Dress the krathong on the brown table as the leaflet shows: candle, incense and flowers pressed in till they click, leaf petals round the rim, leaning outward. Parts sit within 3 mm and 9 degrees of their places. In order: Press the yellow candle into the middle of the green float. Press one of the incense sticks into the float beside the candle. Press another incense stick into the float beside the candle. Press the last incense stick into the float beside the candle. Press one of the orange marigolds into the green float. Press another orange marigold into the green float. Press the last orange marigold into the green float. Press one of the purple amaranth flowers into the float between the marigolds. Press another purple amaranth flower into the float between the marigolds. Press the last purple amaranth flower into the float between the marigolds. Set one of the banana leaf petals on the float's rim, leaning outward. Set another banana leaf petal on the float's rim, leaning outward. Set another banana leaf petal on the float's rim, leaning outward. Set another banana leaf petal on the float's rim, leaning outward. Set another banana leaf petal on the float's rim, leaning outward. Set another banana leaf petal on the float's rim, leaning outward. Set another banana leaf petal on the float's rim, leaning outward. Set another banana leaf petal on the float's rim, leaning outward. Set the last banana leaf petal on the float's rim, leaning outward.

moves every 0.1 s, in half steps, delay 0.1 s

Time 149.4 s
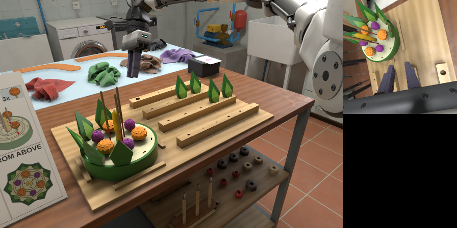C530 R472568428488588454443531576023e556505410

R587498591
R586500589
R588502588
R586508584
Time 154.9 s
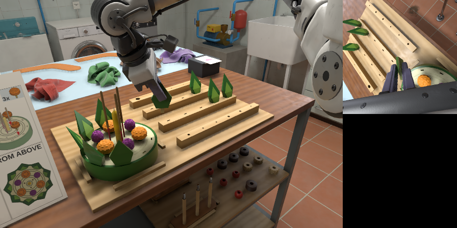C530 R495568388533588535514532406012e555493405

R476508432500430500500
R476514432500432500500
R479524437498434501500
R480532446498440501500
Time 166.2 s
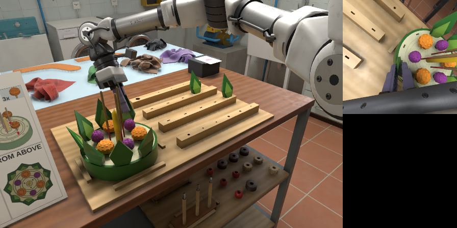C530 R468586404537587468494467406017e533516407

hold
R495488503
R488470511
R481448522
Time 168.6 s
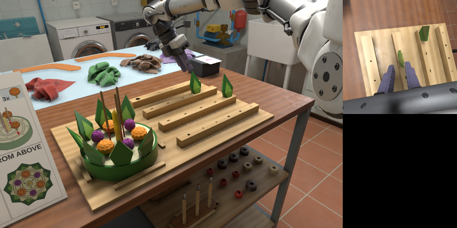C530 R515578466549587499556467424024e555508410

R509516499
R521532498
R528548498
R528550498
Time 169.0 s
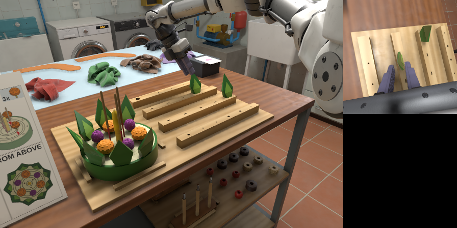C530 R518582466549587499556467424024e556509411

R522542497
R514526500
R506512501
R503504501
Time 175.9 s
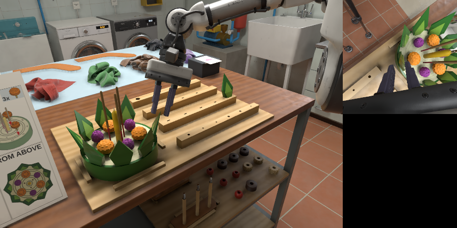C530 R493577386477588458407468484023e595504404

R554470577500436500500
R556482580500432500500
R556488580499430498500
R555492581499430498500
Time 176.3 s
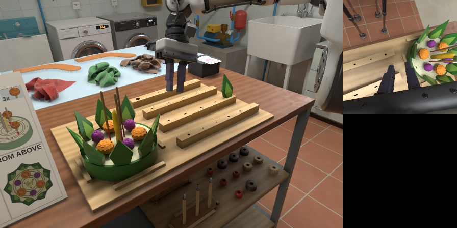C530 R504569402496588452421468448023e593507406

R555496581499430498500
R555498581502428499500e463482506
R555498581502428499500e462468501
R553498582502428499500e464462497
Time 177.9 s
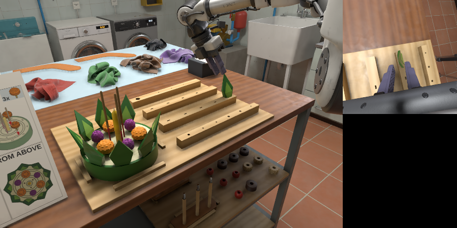C530 R544578456549587498556467424023e588506407

R509518499501498502500
R518536498499496503500
R527548497
R528550498500500500500
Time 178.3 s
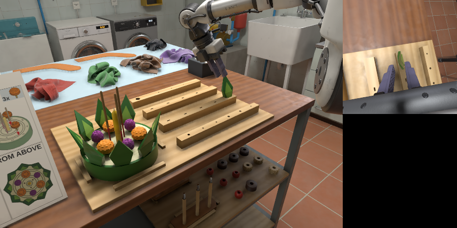C530 R545581456548588499557468425023e590508407

R522540500
R514528500
hold
R503504501
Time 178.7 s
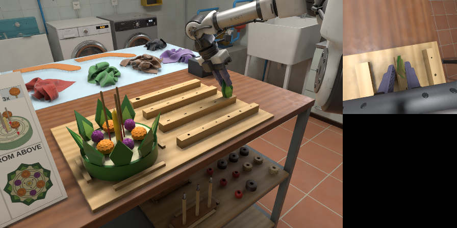C530 R550590456548588499557468425023e593511407

hold
hold
R500500500500500500477
hold
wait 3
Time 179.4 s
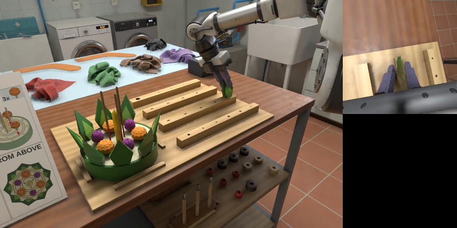C530 R550590456548588499557468425016e593511407

hold
R500488500
R500466500
R494444494500504500500
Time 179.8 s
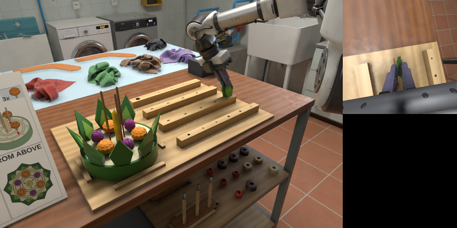C530 R550589456548588499557468425012e593511407

R484434484500514500500
R465436466500526500500
R439446445500540500500
R419460427499548498500
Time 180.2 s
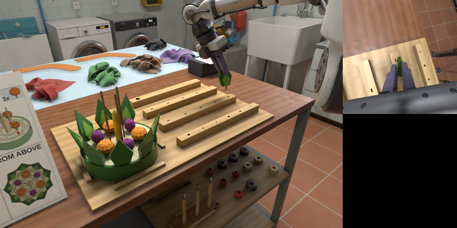C530 R545576451547588494547469418011e592505405

R412472419497552499500
R408478417498552501500
R408484417498554501500
R406486418500556500500
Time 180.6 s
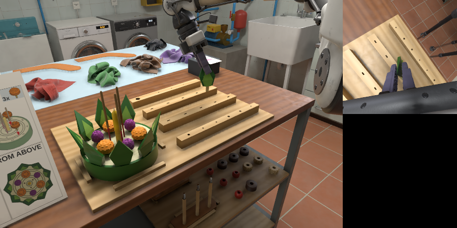C530 R527570434542588477514469406011e583503407

R406490418500556500500
R404492418498554501500
R405496419498554501500
R405500419498556501500
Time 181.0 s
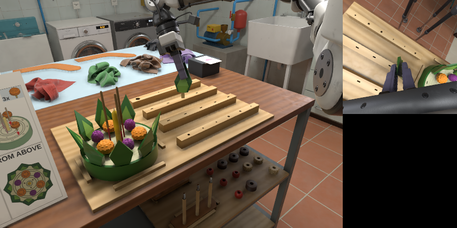C530 R508568417530588463477469408011e575503409

R404504418498554501500
R408514424501550502500
R420530435501544502500
R443540454498534501500
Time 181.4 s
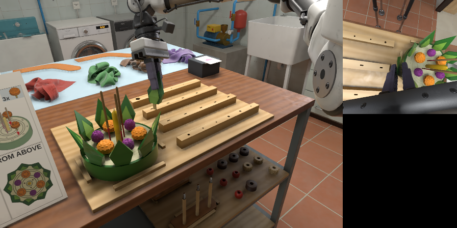C530 R489569401515588455445469422011e568503409

R470546477498522501500e491514504
R488538493501512502500
R497520499
hold
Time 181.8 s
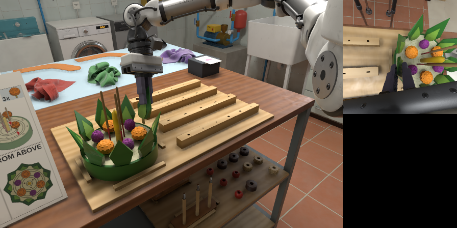C530 R483577397508588453435469431011e566506410

hold
R501508502
R501516502
R500520500
R500518500
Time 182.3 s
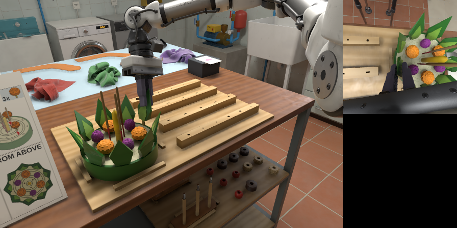C530 R483579397508588453435469431011e566507410

R500518500
R500520500
R500520500
R501520502
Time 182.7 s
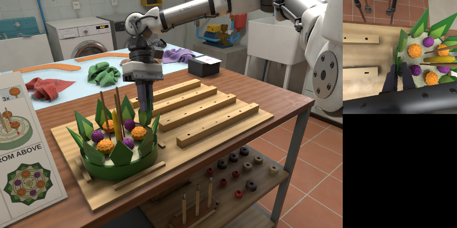C530 R483583397508588453435469431011e565509411

R501516502
R498512501
hold
hold
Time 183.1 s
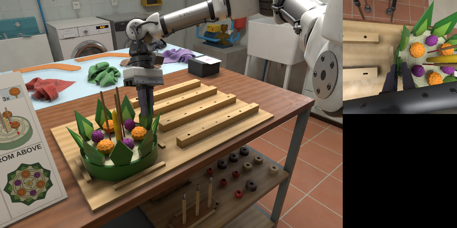C530 R483586397508588453435469431011e565511411

R500502500500500500533
hold
hold
hold
hold
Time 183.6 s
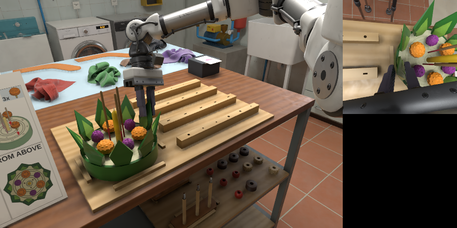C530 R483586397508588453435469431030e565511411

hold
R499496503
R498480511
R496458522
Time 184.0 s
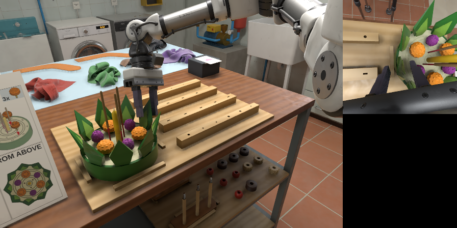C530 R483586397508588453435469431044e565511411

R492432532503500501500
R482412534508500502500
R463404520517498503500
R446404498522496504500e464456486
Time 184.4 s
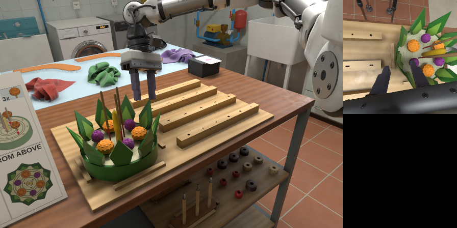C530 R481574403507589455435470430044e564505410

R433406480528496505500e456478491
R431408472529496504500e452480489
R438408472527496504500e449478486
R453410476522498504500e459468482
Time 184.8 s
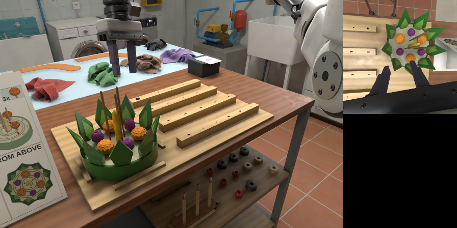C530 R468554400505596473438482424044e555498407

R471424486517498503500e478466481
R488444493
R496472498503500501500
R500492500
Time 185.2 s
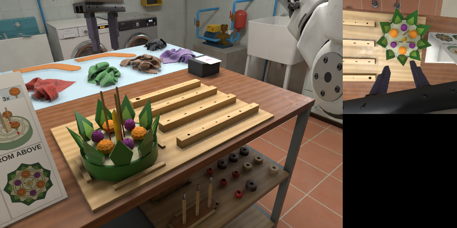C530 R461538397503599485439490421044e549491404

R501500502
hold
hold
hold
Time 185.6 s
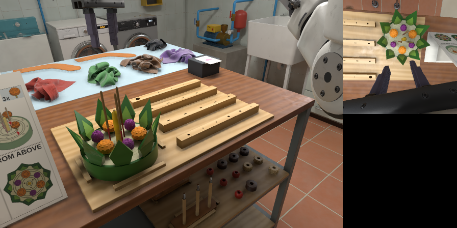C530 R461537397503599485439490421044e549491403

hold
hold
hold
hold
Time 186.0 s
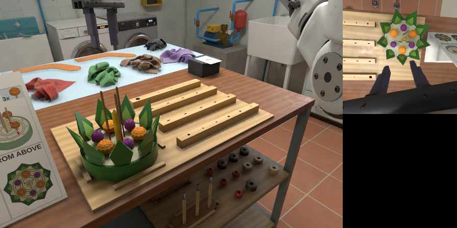C530 R461537397503599485439490421044e549491403

done
